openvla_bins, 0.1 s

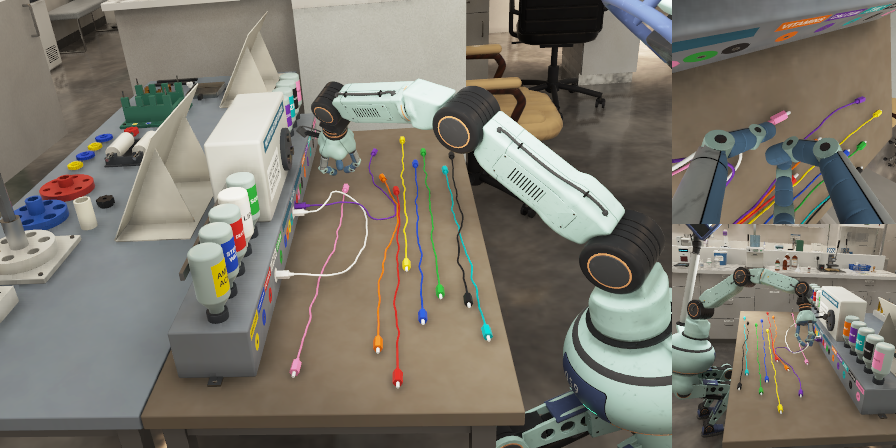R 9 -148 1725, 7 49 87, 76 -59 27, 17, tips 0 -19 146, -10 -5 127, -16 9 147. Base. Camera 767, -9 -88 -47

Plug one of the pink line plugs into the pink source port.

129 130 133 133 137 136 29 128 128 128 128 128 128 128 128 128 128 128 128
